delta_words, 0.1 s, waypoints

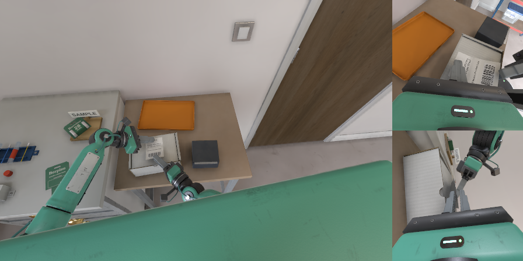R -162 716 317, -74 0 68, 1 -100 0, 12. L -200 726 414, 71 62 35, 44 0 -90, 0. Base. Head -11 57. Camera 837, 0 84 54, 100 0 0

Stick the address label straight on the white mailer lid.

R right 15 up 3 near 14 tipaway 0 L right 1 down 3 near 1 tipleft 1 open 1 B500500500 E504498
